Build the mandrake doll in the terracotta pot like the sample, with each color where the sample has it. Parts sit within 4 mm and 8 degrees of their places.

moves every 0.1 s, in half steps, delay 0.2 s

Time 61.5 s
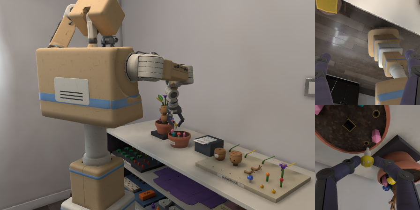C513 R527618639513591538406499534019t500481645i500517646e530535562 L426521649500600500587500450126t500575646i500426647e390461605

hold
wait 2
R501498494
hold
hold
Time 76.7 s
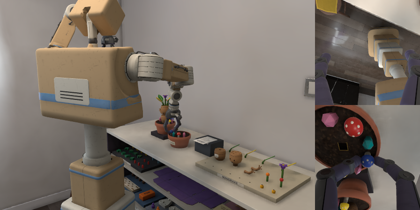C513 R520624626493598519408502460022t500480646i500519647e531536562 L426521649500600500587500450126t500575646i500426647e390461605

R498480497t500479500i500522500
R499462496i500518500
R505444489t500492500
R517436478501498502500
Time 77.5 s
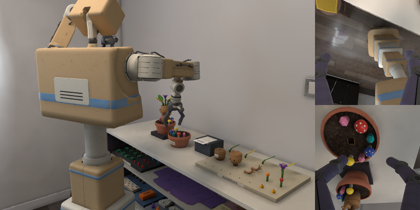C513 R524612621492598521409501459067t500458646i500541647e540529556 L426521649500600500587500450126t500575646i500426647e390461605

R591506397507488507500e571504389
R588504403507488507500
R592504401507488507500
R589506400507488507500
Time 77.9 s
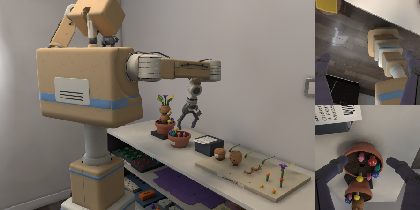C513 R545611599486596526413500451067t500458646i500542647e561528527 L426521649500600500587500450126t500575646i500426647e390461605

R589506400508488504500
R587506404508488504500
R585512408508490504500
R574520418505492504500
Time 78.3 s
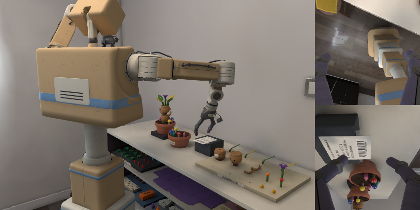C513 R564613579480593530417500444067t500458646i500542647e566528506 L426521648500600500587500450126t500575646i500426647e390461605

R555534439504494502500
R532546462
R511542485
R499530496
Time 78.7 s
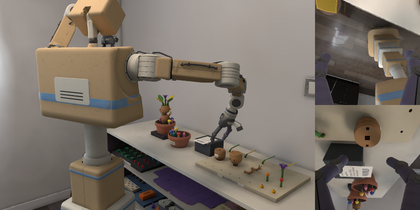C513 R579619564475591532421500439067t500458646i500542647e565531501 L426521648500600500587500450126t500575646i500426647e390461605

R496514498
hold
hold
hold
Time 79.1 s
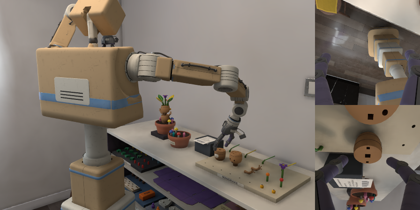C513 R580625563475591532421500439067t500458646i500542647e565533502 L426521649500600500587500450126t500575646i500426647e390461605

hold
hold
R497494502
R495494503
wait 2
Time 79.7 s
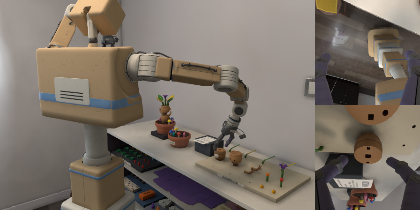C513 R580625563475591532421500439067t500458646i500542647e565533503 L426521649500600500587500450126t500575646i500426647e390461605

hold
R494504499
R494510499
R496518498
R496522498
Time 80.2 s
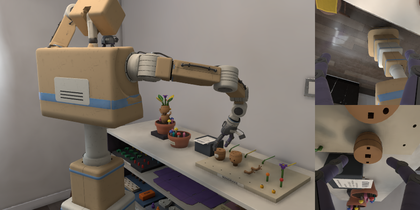C513 R579626563475591532421500439067t500458646i500542647e565533503 L426521649500600500587500450126t500575646i500426647e390461605

R496518498
R497510500
hold
hold
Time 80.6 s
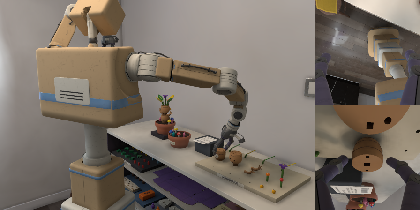C513 R579631563475591532421500439067t500458646i500542647e565536504 L426521649500600500587500450126t500575646i500426647e390461605

hold
R498498497t500505500i500495500
R498500497
Rt500505500i500495500
Rt500505500i500495500
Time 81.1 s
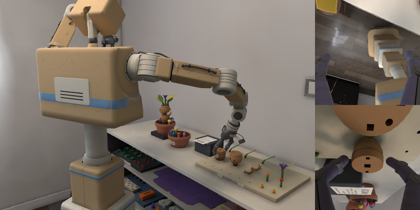C513 R579631563475591532421500439061t500461646i500539647e565536505 L426521649500600500587500450126t500575646i500426647e390461605

Rt500505500i500495500
Rt500505500i500495500
Rt500503499i500496499
Rt500509498i500486497
Rt500515496i500477494
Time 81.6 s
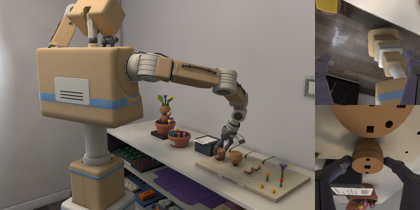C513 R579631563475591532421500439053t500465646i500535647e565536505 L426521649500600500587500450126t500575646i500426647e390461605

Rt500517496i500474493
R497490500t500518496i500474493
R497482500
R497470500
R496456501
R493428505
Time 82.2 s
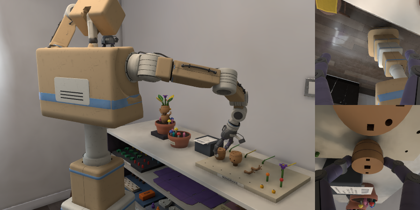C513 R579630563475591532421500439050t500467646i500533646e565535504 L426521649500600500587500450126t500575646i500426647e390461605

R485408513
R468410535500504500500e504460499
R449426560498508501500
R434448583498510501500
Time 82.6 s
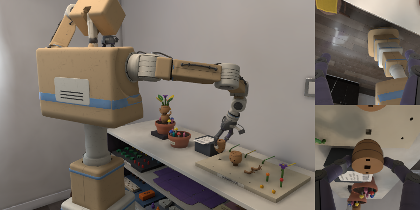C513 R578617565476591533420501439050t500467646i500533646e566530500 L426521649500600500587500450126t500575646i500426647e390461605

R424466598500510500500
R419482604500510500500
R421488603500512500500
R417488605500512500500
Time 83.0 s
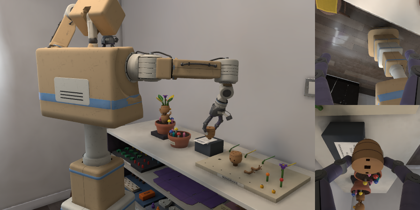C513 R566606581478592533417500445050t500467646i500533646e566526507 L426521649500600500587500451126t500575646i500426647e390461605

R417488605500512500500
R419490604500512500500
R421490603503510500500e453500600
R427498591502508499500e447500594
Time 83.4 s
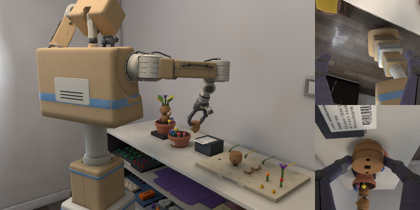C513 R548604606481592534412499453050t500467646i500533646e559527531 L426521649500600500587500450126t500575646i500426647e390461605

R436510582502508499500e442506588
R455532554
R475546527
R492540506
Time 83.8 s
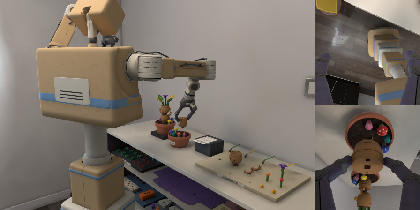C513 R534606625483592536409500458050t500467646i500533646e548529548 L426521649500600500587500450126t500575646i500426647e390461605

R497528500
R499512496
hold
hold
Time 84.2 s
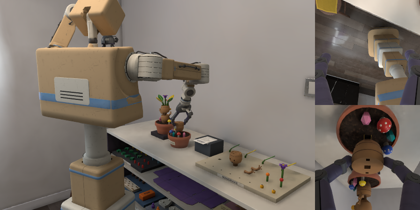C513 R532614627483592536409500459050t500467646i500533646e546532549 L426521649500600500587500450126t500575646i500426647e390461605

hold
hold
R498498497
R499498496
hold
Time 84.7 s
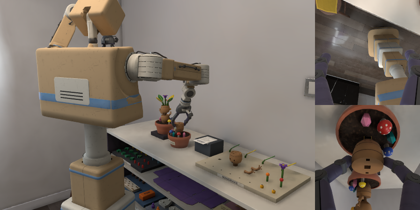C513 R532614627483592536409500459050t500467646i500533646e547533549 L426521649500600500587500450126t500575646i500426647e390461605

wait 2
R498498497
R498504497
R498506497
R498506497
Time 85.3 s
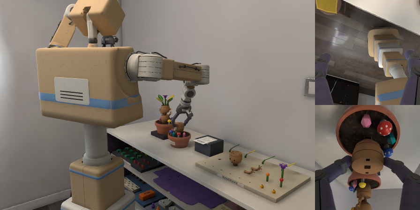C513 R532614627483592536409500459050t500467646i500533646e547533549 L426521649500600500587500450126t500575646i500426647e390461605

R499504498
hold
R498500497
R498500497
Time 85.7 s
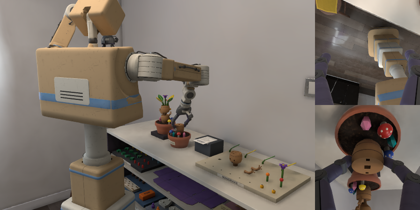C513 R532616627483592536409500459050t500467646i500533646e546534549 L426521649500600500587500450126t500575646i500426647e390461605

R498500497
R498502497
R498506497
R499508498
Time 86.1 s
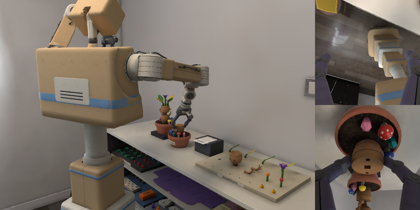C513 R532617627483592536409500459050t500467646i500533646e546535549 L426521649500600500587500450126t500575646i500426647e390461605

R497506500
R498502497
hold
hold
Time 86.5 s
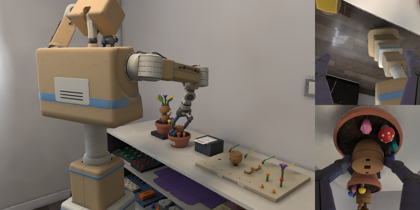C513 R532619627483592536409500458050t500467646i500533646e546536549 L426521649500600500587500450126t500575646i500426647e390461605

hold
Rt500511498i500483497
R499494498t500503500i500496500
Rt500499500i500501500
Rt500497500i500503500
Rt500494500i500506500
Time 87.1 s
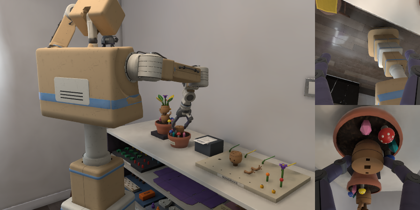C513 R532619627483592536409500459052t500466646i500534647e546536549 L426521649500600500587500450126t500575646i500426647e390461605

R496494498t500493500i500506500
R498486497t500495500
R498476497t500498500i500502500
R498464497
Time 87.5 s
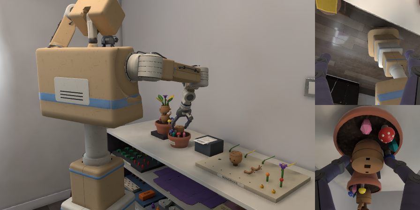C513 R532619627483592536409500459062t500460646i500539647e546536549 L426521649500600500587500450126t500575646i500426647e390461605

R496458498
R498464497
R499476498
R499488498
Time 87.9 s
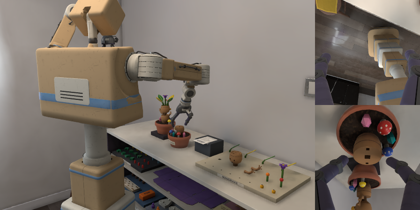C513 R532613627484592536409500459066t500458646i500541647e547532549 L426521649500600500587500450126t500575646i500426647e390461605

hold
hold
R498496497
hold
